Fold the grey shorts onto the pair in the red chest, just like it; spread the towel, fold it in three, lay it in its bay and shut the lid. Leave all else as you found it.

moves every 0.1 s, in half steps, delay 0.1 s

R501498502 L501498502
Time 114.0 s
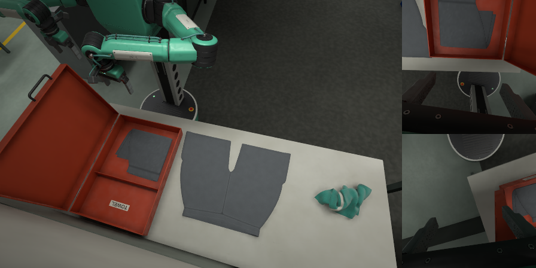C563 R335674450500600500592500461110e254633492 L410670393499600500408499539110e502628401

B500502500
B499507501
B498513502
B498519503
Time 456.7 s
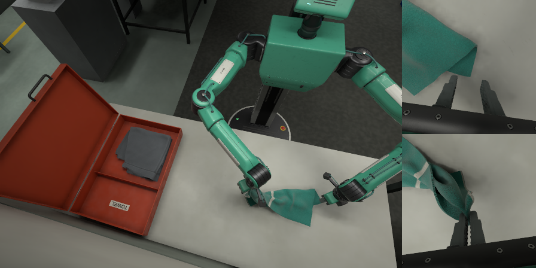C563 R550740301499600500408499462006e500677380 L650768293500600501593500538040e724689346

L499502503498500501500e494498496
L498510501497502503500
L498516501497502508500
L499524503497504510500
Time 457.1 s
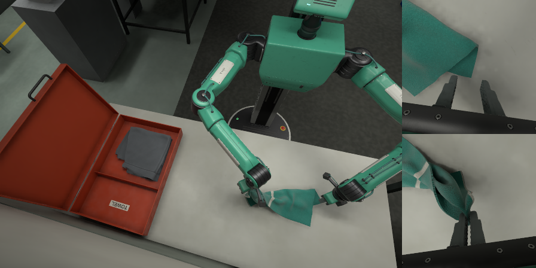C563 R550740301499600500408499462006e500677380 L650770293498600499593502537040e724689346

L499532503495506510500
L498538501494506513500
L496536501
L498528501497500503500
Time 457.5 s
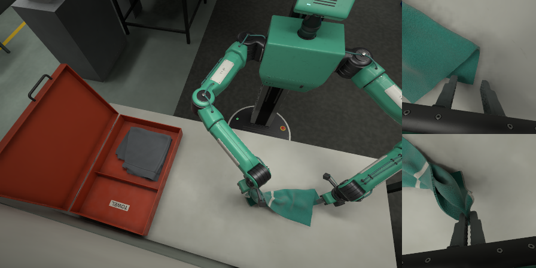C563 R550740301499600500408499462006e500677380 L650779293489599496594511533040e726694349

L498520501
L499514503500500500500
L500506504
hold
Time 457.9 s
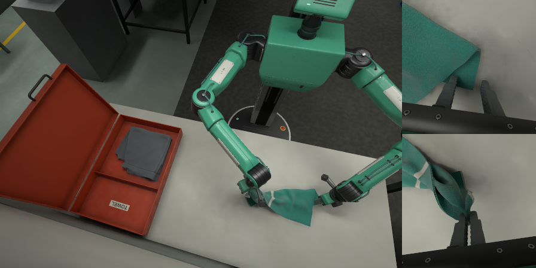C563 R550739301499600500408499462006e500677380 L650782293489599496594512533040e726696349

hold
L499504503500500500489
hold
L497502503
hold
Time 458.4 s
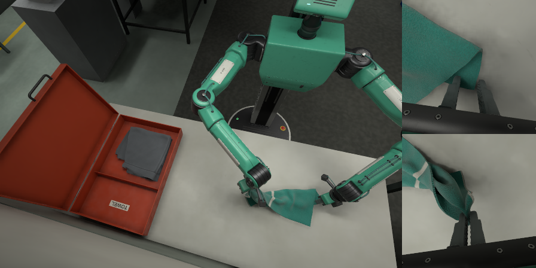C563 R550740301499600500408499462006e500677380 L650782293489599496594511533029e726696349

L497502503500500500490
hold
hold
hold
L500502504500500500491
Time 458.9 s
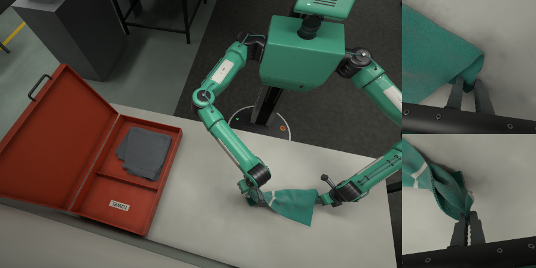C563 R550740301499600500408499462006e500677380 L650782293489599496594512533019e726696349

hold
hold
hold
L501504504502500499495
L501504504502500499495
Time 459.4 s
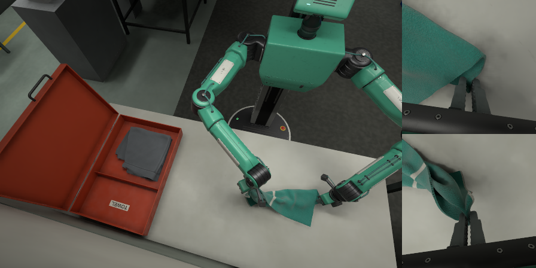C563 R550740301499600500408499462006e500677380 L650782293489599495593512533005e726696349

L501504504
hold
hold
L501504504500500500490
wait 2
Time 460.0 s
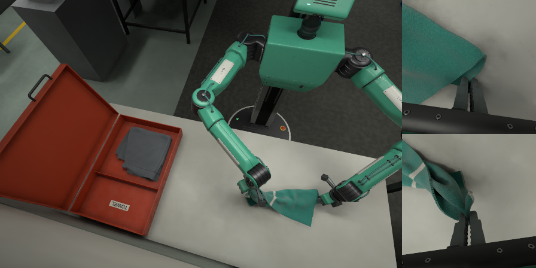C563 R550740301499600500408499462006e500677380 L650782293488599495593513533004e726696349

hold
hold
L503496503500498496500
R499498503 L504486505502496495500
R497498503 L504474505504494494500e490484491
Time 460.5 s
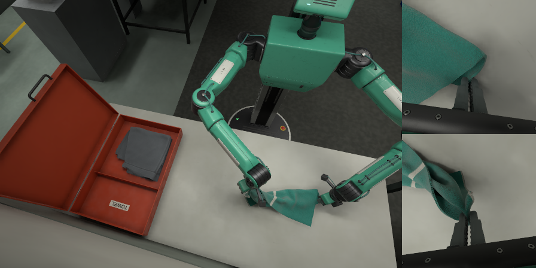C563 R550740301499600500408499462006e500677380 L650781293490599496593510535004e726695349

R493500505 L504462505503492492500
R488502507 L504456509505488490500
R484504508499500498500 L505458513504486488500
R482504509499498498500 L503464514505484490500
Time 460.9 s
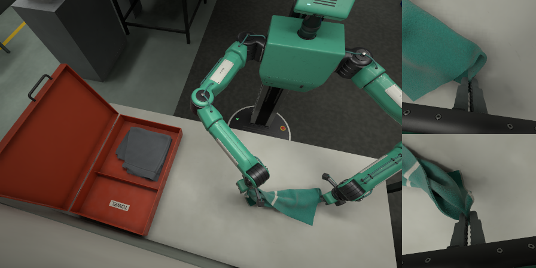C563 R548740301499600500408499462006e499677380 L651774294496600499591504541004e725691348

R480506510500496500500 L503476518503482492500
R475512514500492500500 L498482527502478495500
R469516519502490499500 L490486536501476497500
R464520523502490499500 L481488546499474498500
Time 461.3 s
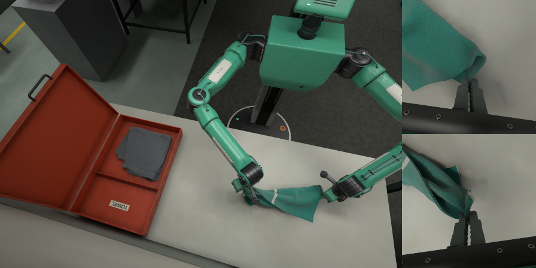C563 R543743303500600500409500457006e495678383 L651769299501600501584499554004e726689348

R459526527500488500500 L474488555500474500500e497494497
R455530528500488500500 L470490561500474500500
R453530529500488500500 L469492564500474500500
R453528529500488500500 L465492565500476500500
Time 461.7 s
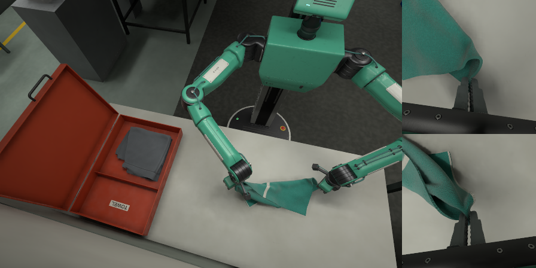C563 R534749309500600500413500450006e488681388 L645767310501600500572499570004e727688348

R453530529500488500500 L465494563500476500500
R455530528499488498500 L464496557500476500500
R456528526500488500500 L465498552500478500500
R456526526500486500500 L464500551500482500500
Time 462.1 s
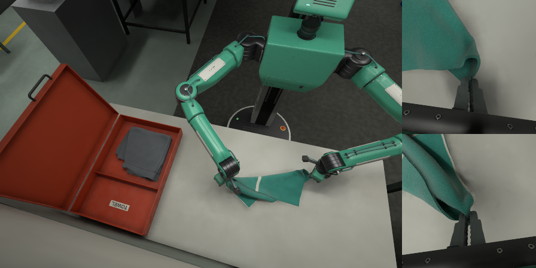C563 R523757315500600500419500441006e480685396 L636766325501600500557499582004e724689346

R458526525500486500500 L464502551500484500500
R458526525500486500500 L461502549500484500500e468508485
R458524525500486500500 L461502548501486502500e464506484
R458524525500484500500 L459506548501486502500
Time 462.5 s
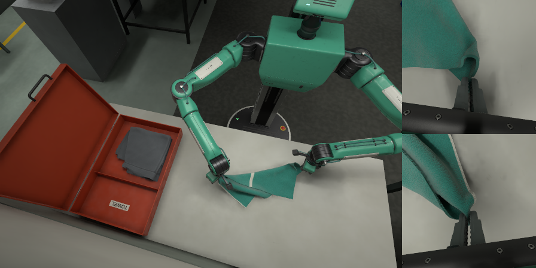C563 R514762319500600500425500434006e476687401 L629767334501600500548499588004e719691344

R458526525500484500500 L456508547500486500500
R457526523500486500500 L454508546500486500500
R457526523500486500500 L452508547500484500500
R456528526500486500500 L452510547500484500500
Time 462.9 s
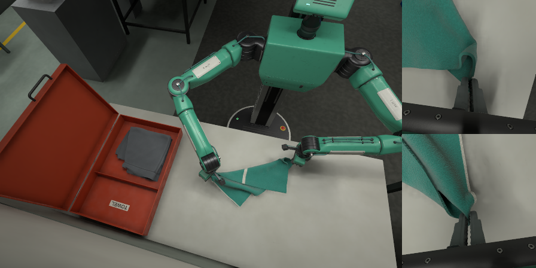C563 R503769325500600500434500425006e470690409 L617770345501600500536499593004e707695340

R458526525500486500500 L452512547500486500500
R463522521500488500500 L456510541500488500500e448516488
R471518518500490500500 L463508532501490502500e451508491
R478514515500492500500 L473508524501492502500e464510495
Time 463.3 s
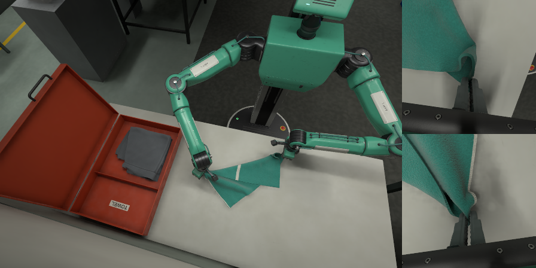C563 R496774329500600500440500420006e468691413 L608772353501600500529499596004e698698337

R487508510500494500500 L481504518500494500500e475512497
R493502505 L491500510
hold
hold
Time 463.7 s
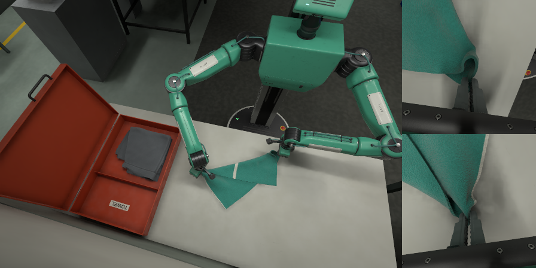C563 R493776330500600500443500418006e467692415 L604773356501600501526499597004e692700336

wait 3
R504496500 L504500500
L506500500
hold
hold
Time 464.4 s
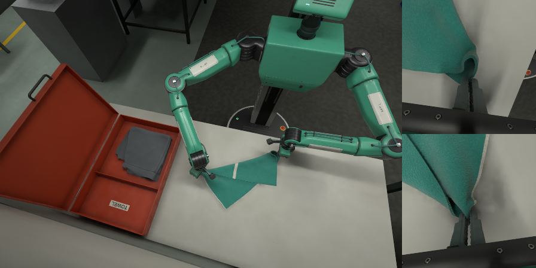C563 R493776330500600500443500418006e467692415 L605773355501600501526499597004e693700337

hold
R501496502500498500536
hold
R503498501
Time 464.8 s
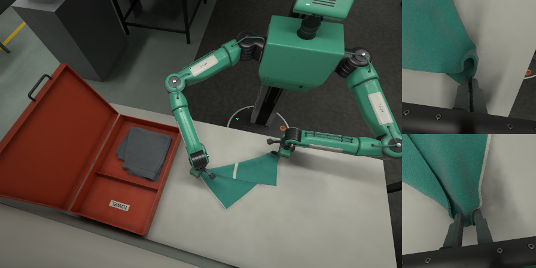C563 R493776330500600500444501417041e467692415 L605773355501600501526499597004e693700337

hold
hold
hold
R501486504 L501498502496498501500
R502474506498498501500 L501498502494498502500
